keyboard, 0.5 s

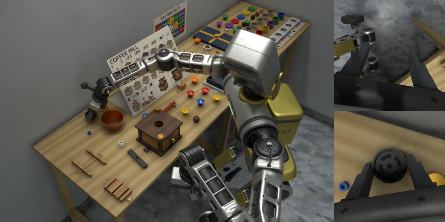R -362 1107 1115, -45 89 7, 17 1 99, 55. L 70 957 579, 0 100 0, -99 0 16, 63. Base. Camera 1140, 0 70 71, 100 0 0

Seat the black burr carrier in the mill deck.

R> d59 r63 s25 e3 x10
